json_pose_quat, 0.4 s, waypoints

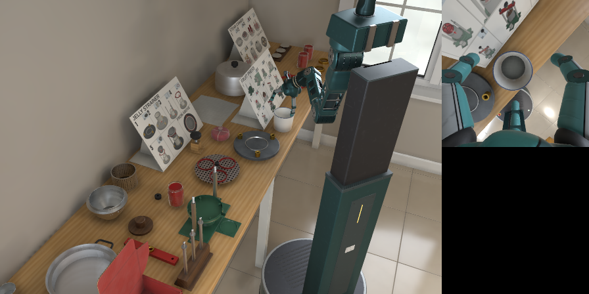R 556 -95 959, 34 -6 -94, -59 -80 -16, 135, tips 0 -76 152, 65 38 153, -65 38 153. Base. Camera -1052 996 2144, 72 -33 -61, -41 -91 0
{"arm": {"position": [0.556, -0.095, 0.959], "rotation": [0.025, -0.932, 0.319, -0.172], "gripper": 0.135, "thumb": [0.000, -0.076, 0.152], "index": [0.065, 0.038, 0.153], "middle": [-0.065, 0.038, 0.153]}, "base": [0.000, 0.000, 0.000]}

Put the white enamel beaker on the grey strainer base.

{"arm": {"position": [0.559, -0.095, 0.946], "rotation": [0.029, -0.923, 0.341, -0.174], "index": [0.066, 0.038, 0.153], "middle": [-0.066, 0.038, 0.153]}}
